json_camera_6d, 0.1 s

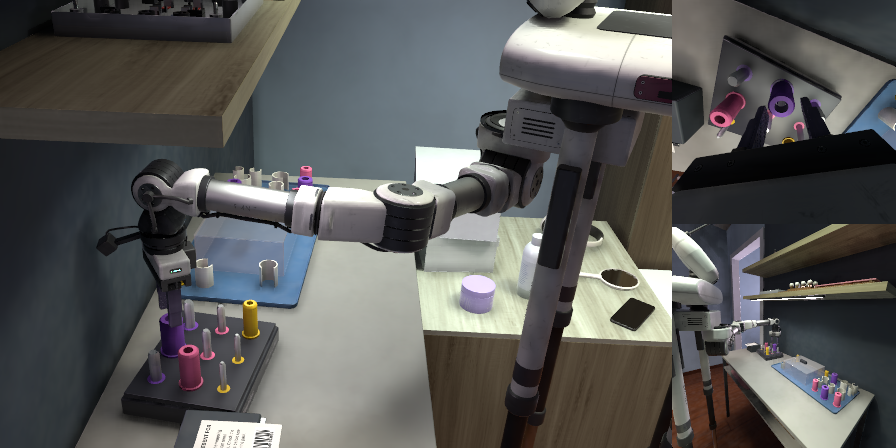R -271 141 1119, -4 89 46, -48 -42 77, 45. Base. Camera 1555, 3 -89 -46
{"arm": {"position": [-0.271, 0.141, 1.119], "rotation": [-0.878, 0.190, -0.439, -0.476, -0.423, 0.771], "gripper": 0.045}, "base": [0.000, 0.000, 0.000]}

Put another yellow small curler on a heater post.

{"arm": {"position": [-0.277, 0.097, 1.140], "rotation": [-0.900, 0.145, -0.411, -0.431, -0.436, 0.790], "gripper": 0.041}, "base": [0.000, 0.000, 0.000]}
